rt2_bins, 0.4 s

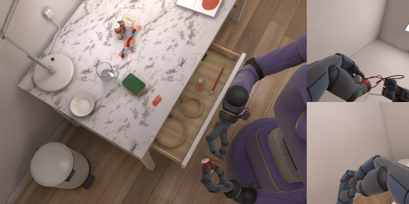R 486 -22 1012, 0 89 -45, 100 -3 -5, 0, tips 17 40 104, 26 38 106, 7 38 106. L 533 7 977, 24 -89 38, -84 -39 -38, 8, tips 20 -27 105, 26 -51 107, 7 -51 107. Camera 675 89 1976, -2 -34 -94, -97 25 -7

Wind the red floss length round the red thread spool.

0 166 147 150 93 144 164 255 128 128 128 128 128 128 128 128 128 128 128 128 128 128 128 255 128 128 128 128 128 128 128 128 128
